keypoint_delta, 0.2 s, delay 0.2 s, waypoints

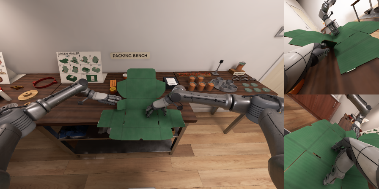R 102 589 447, -3 100 1, -100 -3 -2, 104, tips 9 -10 132, 25 112 135, 7 113 135, -12 114 131. L -256 595 533, 26 96 3, -96 26 -9, 38, tips 31 -105 101, 27 -153 108, 5 -165 110, -19 -157 105. Base. Camera 1385, 0 66 75, 100 0 0

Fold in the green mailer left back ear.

R498511498499498497508502496t501505501i500500500m500502501r500500500 L541492473496501497505498496t500500500i503495492m500500499r499500500 B500500500
